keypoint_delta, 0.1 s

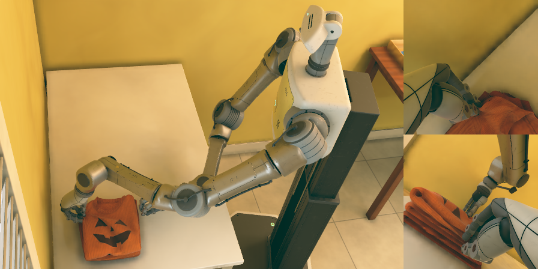R -20 1528 1031, -60 79 -14, -77 -62 -17, 4, tips 17 40 134, 25 60 136, 6 61 135, -11 61 132. L -246 1512 992, 30 95 -2, 95 -29 11, 0, tips 18 -46 135, 27 -55 136, 7 -56 135, -11 -53 132. Base. Camera 2365, 9 72 68, 99 -12 0

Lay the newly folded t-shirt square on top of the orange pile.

R500500500504503501497497499t500500500i500500499m500500500r500501500 L500499500529490503470508496t496522499i499477500m500477500r500473502 B500500500
